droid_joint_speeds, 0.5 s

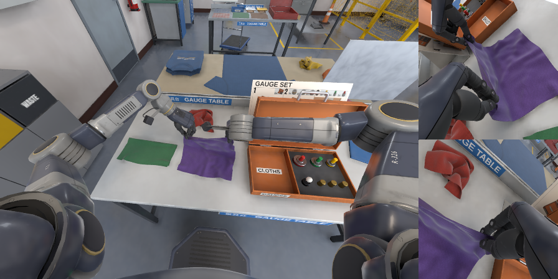R joints 24 90 -103 103 48 -75 91, 502 -47 106, 1 0 -100, 100 -3 1, 0, tips 16 43 124, 27 51 126, 3 46 123, -10 43 56, -22 42 51. L joints 42 71 -78 73 102 -79 -67, 515 145 100, 2 0 -100, 7 100 0, 0, tips 14 -44 124, 24 -48 125, 6 -52 125, -10 -43 56, -22 -42 51. Torso joints 552. Base. Head 5 52. Camera 109 7 606, 61 5 -79, 9 -100 0

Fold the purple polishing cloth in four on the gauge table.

[0.00, -0.07, -0.03, -0.14, -0.02, 0.11, -0.09, 0.99, 0.000, 0.000, 0.000, 0.000, 0.000, 0.000, 0.000, 0.000, 0.000, 0.000, 0.000, 0.000, 0.000, 0.000, 0.000, -0.12, -0.02, 0.00, -0.21, 0.00, 0.01, -0.09, 1.00, 0.000, 0.000, 0.000, 0.000, 0.000, 0.000, 0.000, 0.000, 0.000, 0.000, 0.000, 0.000, 0.000, 0.000, 0.000, 0.000, 0.000, 0.000, 0.000, 0.00, 0.00]
